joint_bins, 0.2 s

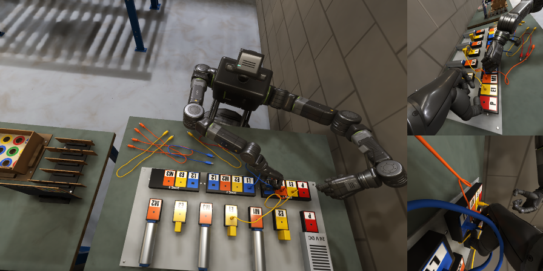R joints 119 -7 -89 68 89 -33 -52, 605 285 877, 70 34 -63, -42 91 1, 3, tips 18 33 107, 18 57 109, 7 44 65, -11 43 56, -22 42 52. L joints 152 61 -111 56 134 -98 -37, 540 442 985, -19 -18 -97, -70 71 0, 12, tips 18 -28 106, 17 -66 108, 6 -43 74, -10 -40 66, -21 -39 59. Torso joints 86. Base. Camera 905 -11 1742, -47 -8 -88, -32 95 8

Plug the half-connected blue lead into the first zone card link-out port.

128 128 128 127 128 128 128 30 127 122 130 127 137 129 128 127 133 129 126 135 129 126 132 128 128 128 127 128 128 128 32 128 128 128 128 128 128 128 128 128 128 128 128 128 128 128 128 128 128 128
